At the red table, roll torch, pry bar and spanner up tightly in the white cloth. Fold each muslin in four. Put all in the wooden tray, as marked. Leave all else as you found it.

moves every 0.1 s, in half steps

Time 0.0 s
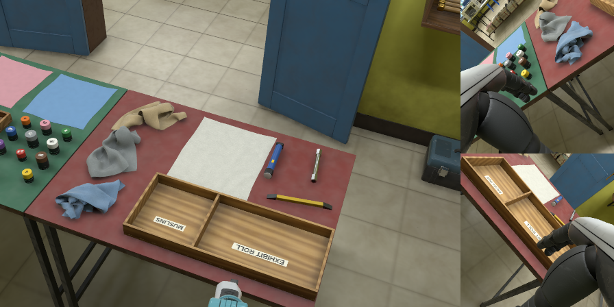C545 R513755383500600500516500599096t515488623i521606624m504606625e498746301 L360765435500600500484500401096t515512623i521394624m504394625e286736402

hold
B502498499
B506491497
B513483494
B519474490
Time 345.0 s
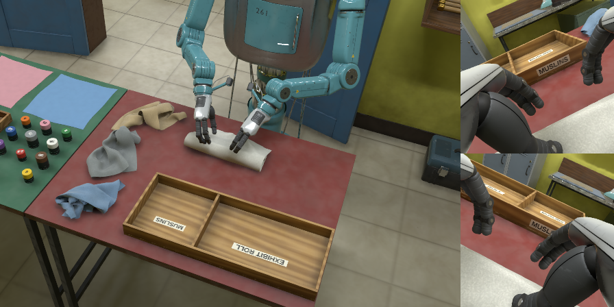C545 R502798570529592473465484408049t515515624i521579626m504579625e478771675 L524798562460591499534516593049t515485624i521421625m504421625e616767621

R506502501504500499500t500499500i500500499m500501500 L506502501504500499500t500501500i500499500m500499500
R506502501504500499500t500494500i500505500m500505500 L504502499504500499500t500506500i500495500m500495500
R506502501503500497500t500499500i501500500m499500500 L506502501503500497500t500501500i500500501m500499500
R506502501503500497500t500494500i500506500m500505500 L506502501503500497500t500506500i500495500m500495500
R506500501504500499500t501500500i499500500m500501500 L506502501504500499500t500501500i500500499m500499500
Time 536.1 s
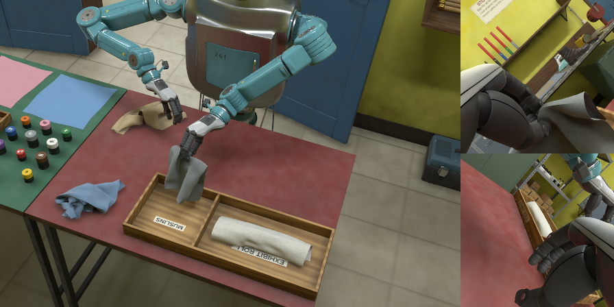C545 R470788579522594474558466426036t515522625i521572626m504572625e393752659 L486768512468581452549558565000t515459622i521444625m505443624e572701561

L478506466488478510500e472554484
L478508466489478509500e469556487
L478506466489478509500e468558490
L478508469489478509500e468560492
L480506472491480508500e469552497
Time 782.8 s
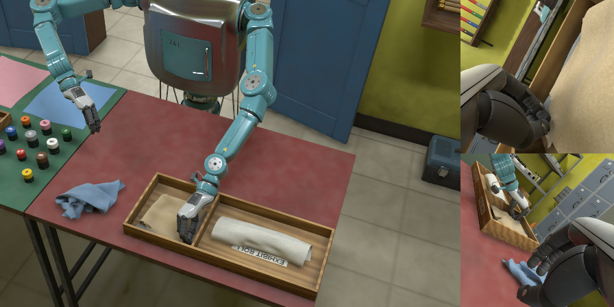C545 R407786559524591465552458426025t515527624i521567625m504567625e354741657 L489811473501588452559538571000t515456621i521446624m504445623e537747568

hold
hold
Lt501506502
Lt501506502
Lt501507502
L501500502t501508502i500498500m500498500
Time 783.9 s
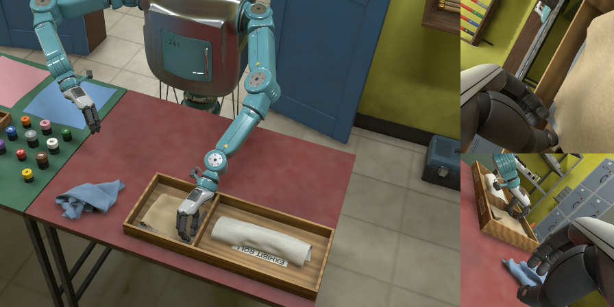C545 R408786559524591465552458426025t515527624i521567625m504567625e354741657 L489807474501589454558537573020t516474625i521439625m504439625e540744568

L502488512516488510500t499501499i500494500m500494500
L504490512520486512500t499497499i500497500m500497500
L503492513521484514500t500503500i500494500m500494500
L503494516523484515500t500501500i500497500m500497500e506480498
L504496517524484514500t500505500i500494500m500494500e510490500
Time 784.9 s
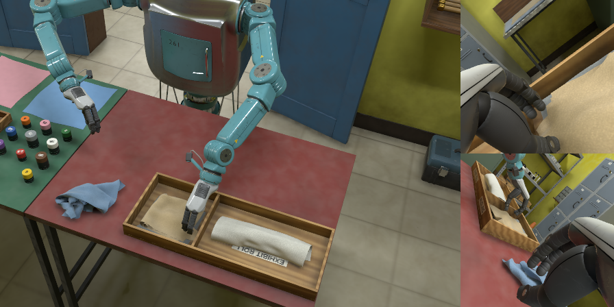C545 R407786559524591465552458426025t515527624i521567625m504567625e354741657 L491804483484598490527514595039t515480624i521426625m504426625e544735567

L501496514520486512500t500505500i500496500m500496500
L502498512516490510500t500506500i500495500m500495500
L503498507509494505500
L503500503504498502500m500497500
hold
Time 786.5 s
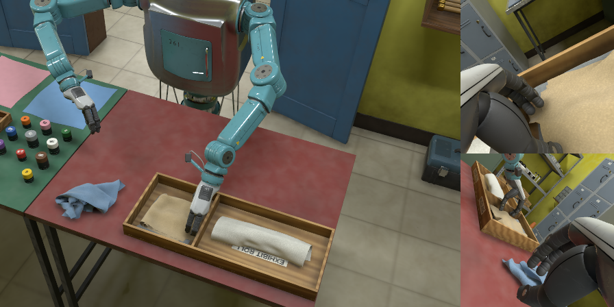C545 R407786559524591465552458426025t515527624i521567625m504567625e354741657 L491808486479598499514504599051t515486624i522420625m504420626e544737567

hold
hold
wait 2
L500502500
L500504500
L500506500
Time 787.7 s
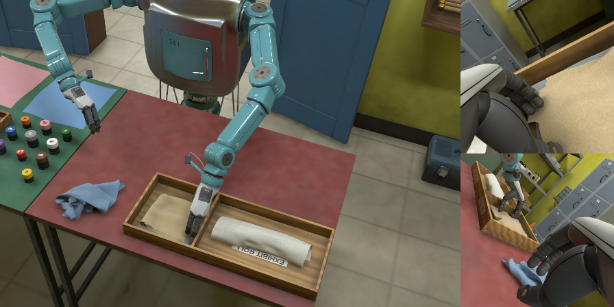C545 R407786559524591465552458426025t515527624i521567625m504567625e354741657 L491810486479598499514504599052t515487624i522420625m504420626e543738567

hold
hold
hold
L500508500
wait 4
L500508500502500499500
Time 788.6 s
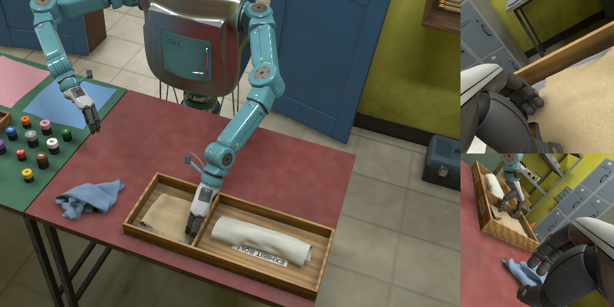C545 R407786559524591465552458426025t515527624i521567625m504567625e354741657 L491810486479598499514504599052t515487624i522420625m504420626e543738567

L500508500504500499500
L500510500504500499500t501501501
L500508500504500499500
L500508500504498499500
Lt501501500
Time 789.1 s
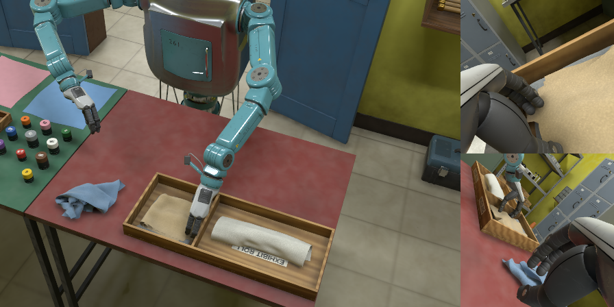C545 R407786559524591465552458426025t515527624i521567625m504567625e354741657 L491810486479598503514500599051t515486625i522420625m504420626e541739567

L501508502502500499500
hold
L500508500
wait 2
Lt500503500i500498500m500498500
hold
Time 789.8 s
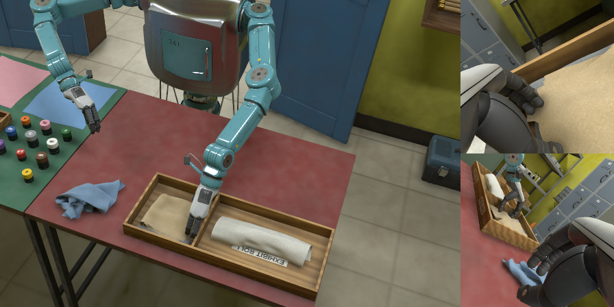C545 R407786559524591465552458426025t515527624i521567625m504567625e354741657 L491810486480598504514499599052t515487625i522419625m504419625e540740567

L500508500500502500500t500505499i500497500m500497499
Lm500496499
L500508500500502500500t500506500i500498500m500496500
L499508498499504498500t500506500i500498500m500496500
Lt500506500i500497500m500496500
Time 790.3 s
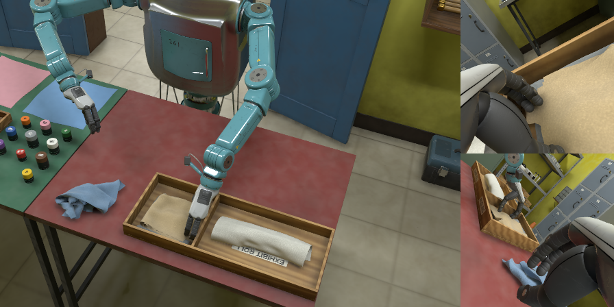C545 R407786559524591465552458426025t515527624i521567625m504567625e354741657 L491810485480598504516500599060t516491624i522416625m504415625e540741567

L498508501500502500500t500506500m499496500
L498508501500502500500t499507500i500497500
L500508500500504500500t499507500m500496501
L500510500499504498500t499507500i499497500
L500510500t499507500m500496501
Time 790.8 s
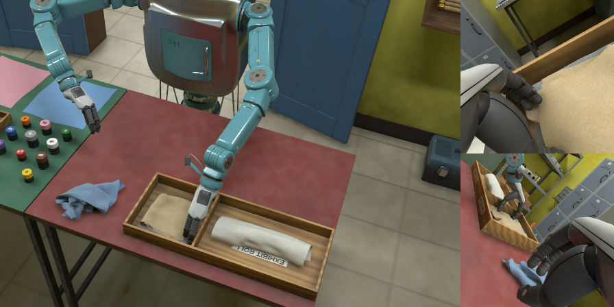C545 R407786559524591465552458426025t515527624i521567625m504567625e354741657 L491810485480598504519500598069t516495624i521413625m504411625e539741567

L500508500500504500500t499507500i500497500m500496500
L500510500t499507500m500496500
L499508498499502498500t499507500i500497500m500495500
L498508501500504497500t499505499
L498508501t499505499i500497500m500494500
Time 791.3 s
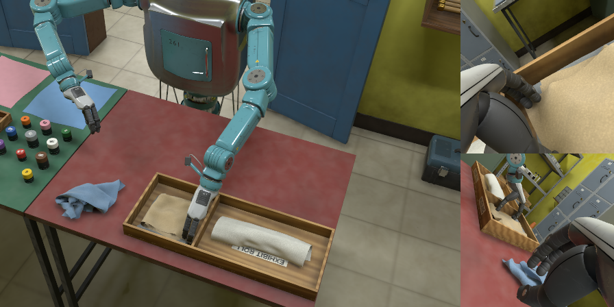C545 R407786559524591465552458426025t515527624i521567625m504567625e354741657 L490810485481598505522500598080t515503624i521409625m504407625e538742567

L500510500500504500500t499503499
Lt499503500i500497500m500494500
L500508500500502500500
L499508498502504499500i500497500m500493500
hold
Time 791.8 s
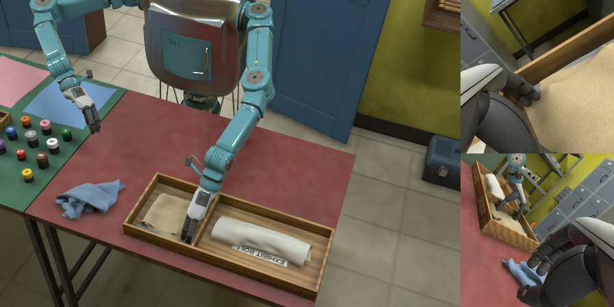C545 R407786559524591465552458426025t515527624i521567625m504567625e354741657 L490810485481598505524500597086t515505624i521405625m504404625e537743568

L498508501499504498500t499500500
hold
Lt500496500i500502500m500501500
Lt500492501i500505500m500505500
Lt500487502i500507501m500507501
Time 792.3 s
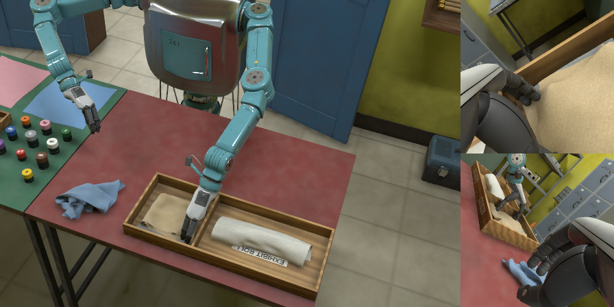C545 R407786559524591465552458426025t515527624i521567625m504567625e354741657 L490810485482598505525500597083t515504624i521408626m504403625e536743568

L500508500500500500500
Lt500492501i500502500m500504500
Lt500497500i500499500m500501500
Lt499499500
Li500498500
Lt499499500
Lt499500500
L500500500500500500500i500499500
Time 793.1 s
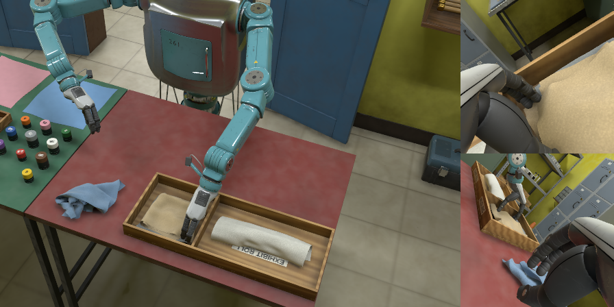C545 R407786559524591465552458426025t515527624i521567625m504567625e354741657 L490810485482598505525500597077t516500625i521409626m504407625e536743568

hold
L500496500t500501500
L498490501
L498480501496502498500t500497500i500502500m500501500
L497472503492504499500t500500499i500497499m500498499
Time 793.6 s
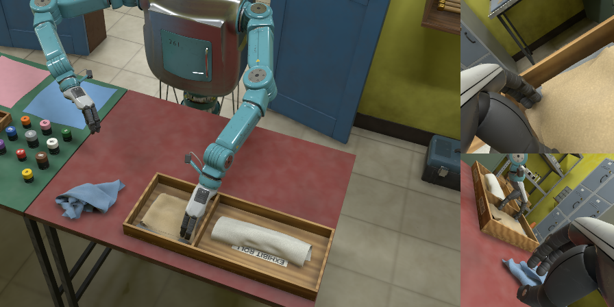C545 R407786559524591465552458426025t515527624i521567625m504567625e354741657 L490807485483598504526501597076t515499625i521409626m504407626e538741567

L495466507487506497500t500498499i500500499m500501499
L493464511483508495500t500498500i500501500m500503500
L492464512482510497500t500498500i500502500m500503500
L492468512485508497500
L495478507490504498500
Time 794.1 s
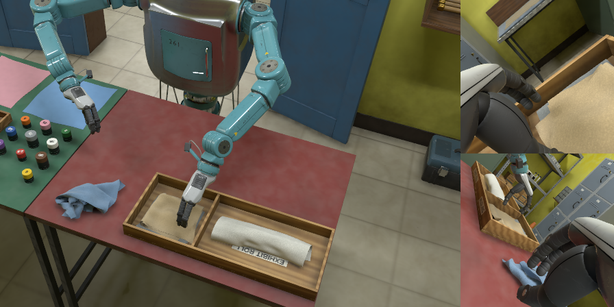C545 R407786559524591465552458426025t515527624i521567625m504567625e354741657 L488798487485599491533514594073t515497624i521409625m504409625e547732567

L497490503
hold
hold
L484494513497506500500e500488500
L469488525491512502500t500495500i500503500m500502500e506482501
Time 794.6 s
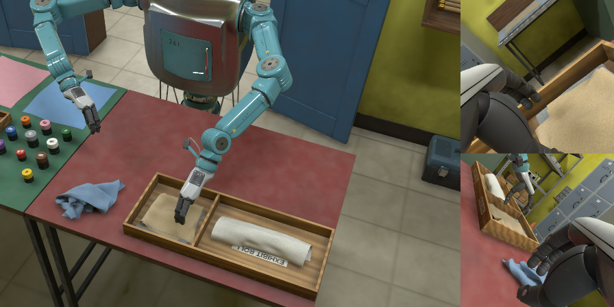C545 R408786559524591465552458426025t515527624i521567625m504567625e354740657 L485797489485598489536516592072t515497624i521409625m504410625e548730567

L455482534486516501500t500498500i500502500
L449482539483520501500t500495500i500505500m500505500
L443480541481522502500t500495500i500505500m500505500
L443480544480522504500i500505500m500505500
L441480545480522504500t500496500i500505500m500505500
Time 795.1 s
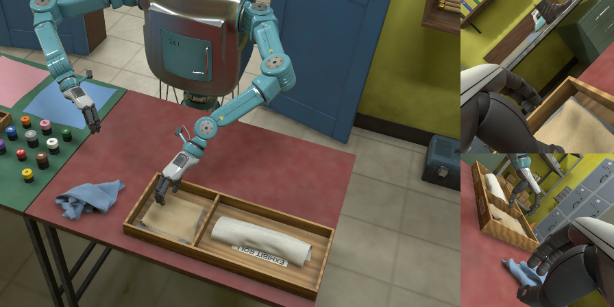C545 R407786559524591465552458426025t515527624i521567625m504567625e354740657 L471791499480595475551531580059t515490624i521416625m504416625e551729568

L440486543481522505500t500496500i500505500m500505500
L437496540483522508500t500496500i500505500m500505500
L438506537484524513500t500496500i500505500m500505500
L439514536484524515500t500496500i500505500m500505500e493552503
L440518533485524517500t500496500i500505500m500505500
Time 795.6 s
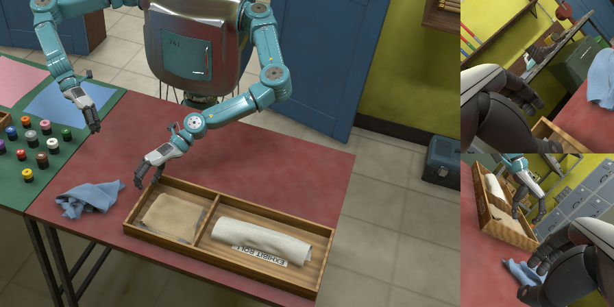C545 R408786559524591465552458426025t515527624i521567625m504567625e354740657 L454791509465588467562548562046t516485624i521424625m504424625e550739568

L440518533485524517500t500496500i500505500m500504500
L444516530485522517500t500496500i500505500m500504500
L453516525487518513500t500496500i500504500m500504500
L462512520492512509500t500496500
L479506512495506507500t500496500
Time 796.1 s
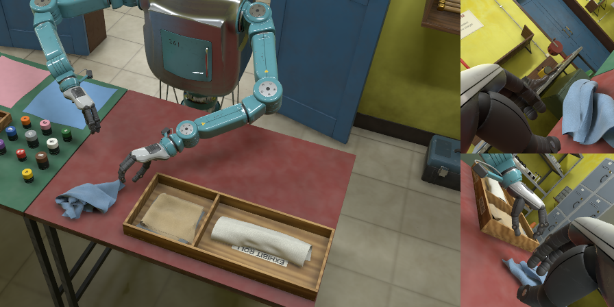C545 R407786559524591465552458426025t515527624i521567625m504567625e354740657 L441795515450579465565561546034t516479624i521430625m504429625e545755571

Lt500496499i500504499m500501500
Lt500499500i500501500
L500500500t500497500i500502500
Lt500493499i500504500m500502500
L498504504t500499500i500501500m499500500
L496510511498500501500i500498500
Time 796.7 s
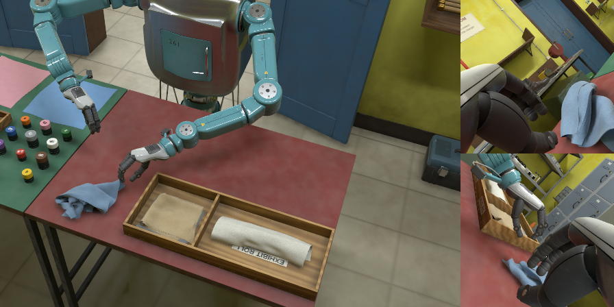C545 R407786559524591465552458426025t515527624i521567625m504567625e354740657 L441795516449579465564562546025t516472624i521434625m504431625e545757572

L495518517497498503500m500500501
L495524522497496503500i500498500m500501500
L496526524497494505500t500499500i500501500m501500500
L494526525497494505500t500494499i500504499m500501499
L495526522497496505500t500499500i500501500m500501500
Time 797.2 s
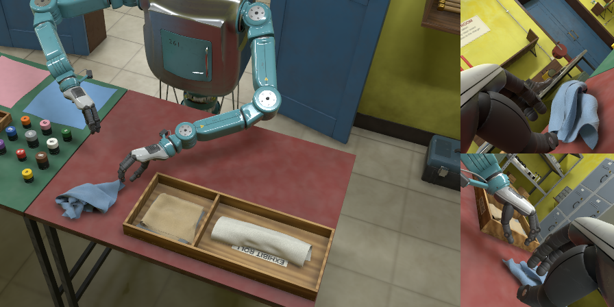C545 R407786559524591465552458426025t515527624i521567625m504567625e354741657 L439801521448576461560565546027t516474624i521433625m504431625e545768577

L490524516497496503500t500496500i500502500m500502500
L488524510498498501500t500502501i500499501m500501501
L485520504
L486518501
L483514498i500499500
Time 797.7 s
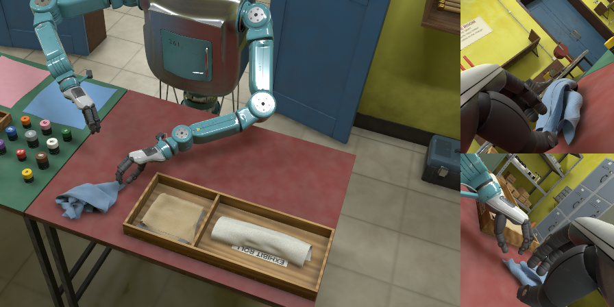C545 R407786559524591465552458426025t515527624i521567625m504567625e354740657 L436806523448575459559566546026t515473625i521433626m504432626e541774581

L486514498e481506502
L487512500e484506503
L492508499e490504503
Le494502502
hold
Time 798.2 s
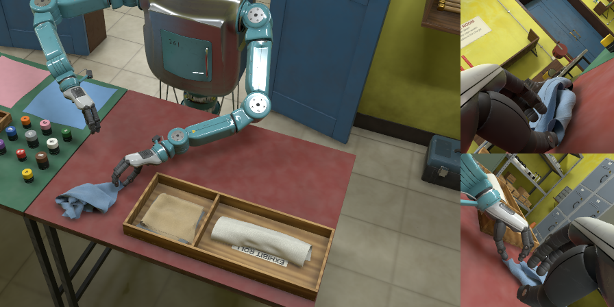C545 R407786559524591465552458426025t515527624i521567625m504567625e354740657 L433809523448575459559566546026t515473625i521432626m504432626e538776582

L500500500
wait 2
L497500500
L493498498
L490498498498500501500
L487498497
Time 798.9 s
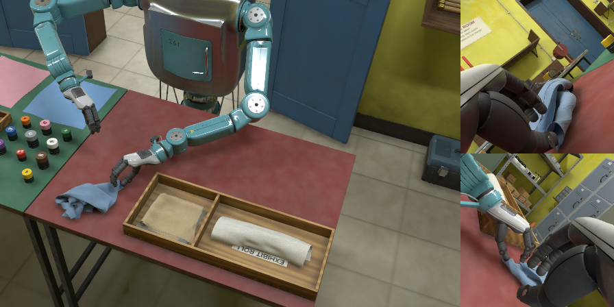C545 R407786559524591465552458426025t515527624i521567625m504567625e354740657 L432809523447574459559567546026t515474625i521432626m504432626e537776582

L486500498
L487496497
L487498497500498500500
L487500497
L487500497
